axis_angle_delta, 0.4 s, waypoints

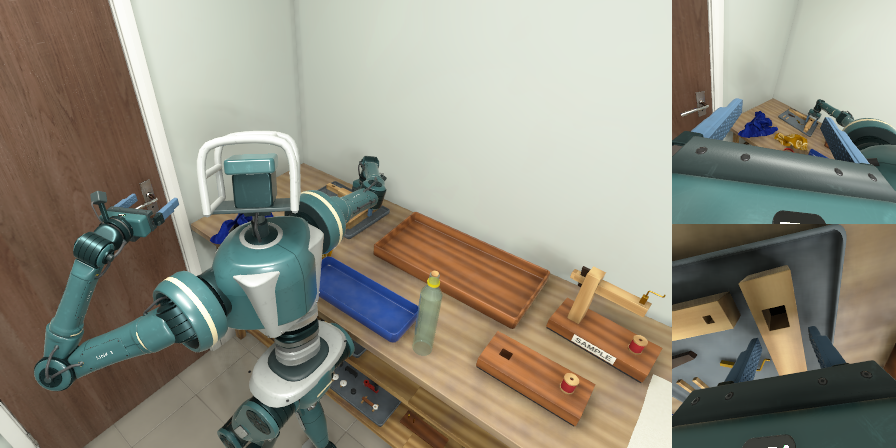R 254 -731 856, 1 17 -99, -100 5 0, 66. L 303 103 1326, 41 -91 -7, -91 -41 6, 110. Base. Camera -627 519 1944, 51 -61 -61, -78 -63 -1

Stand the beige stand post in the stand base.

right position: 0.0 0.0 -0.2; rotation: -0.82 0.57 -0.03 0.6; gripper: 2.6
left position: 0.0 0.0 0.0
base: 0.0 0.0 0.0
